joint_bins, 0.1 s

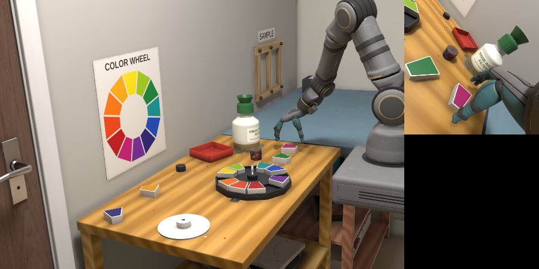R joints -4 19 -41 132 92 32 -116, 408 -157 48, 0 0 -100, 100 3 0, 77, tips 12 -6 105, 18 84 106, 3 84 106. Torso joints 532. Base. Camera -123 1344 552, 48 -83 -29, -87 -49 -6

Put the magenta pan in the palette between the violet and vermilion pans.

129 131 129 127 130 130 125 242 128 129 128 128 127 128 128 127 128 128 128 128 128
